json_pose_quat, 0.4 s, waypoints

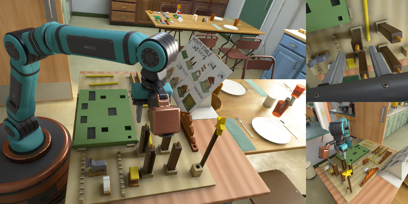R 757 -332 1108, 0 0 -100, 96 26 0, 45. Base. Camera 735 -804 1530, 5 80 -60, 99 4 14
{"arm": {"position": [0.757, -0.332, 1.108], "rotation": [0.001, -0.607, -0.795, -0.001], "gripper": 0.045}, "base": [0.000, 0.000, 0.000]}

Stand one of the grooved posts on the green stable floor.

{"arm": {"position": [0.758, -0.332, 1.039], "rotation": [-0.002, -0.604, -0.797, 0.000]}}
